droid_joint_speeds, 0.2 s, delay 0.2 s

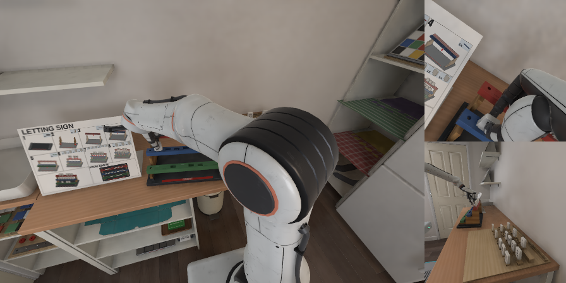R joints -31 6 106 -53 45 53, 625 248 172, 10 0 -99, 99 -11 10, 1, tips 21 50 177, 23 81 179, 9 63 92, -14 60 81, -31 59 74. Torso joints 463. Base. Camera 23 138 677, 73 -18 -66, -23 -97 0

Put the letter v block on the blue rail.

[0.00, -0.08, -0.11, 0.10, 0.18, -0.24, 0.95, 0.002, -0.005, 0.000, -0.002, 0.010, 0.000, 0.000, 0.000, 0.008, 0.000, -0.003, 0.008, -0.001, -0.005, 0.008, 0.000, 0.000, 0.000, 0.00]
